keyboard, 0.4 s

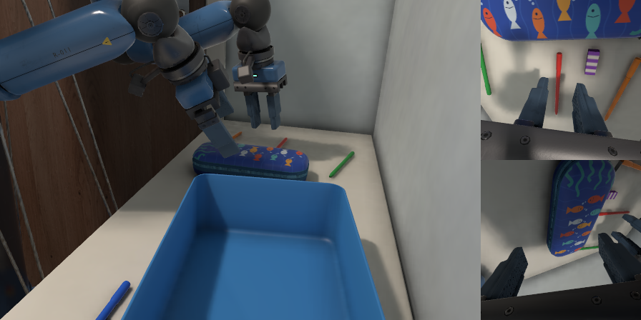R -15 203 674, 46 80 38, -12 -37 92, 94. L 63 237 846, 19 97 14, -88 11 46, 34. Base. Camera 317, 2 36 93, 100 -4 0

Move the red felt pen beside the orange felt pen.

L> d5 f21 s6 q6
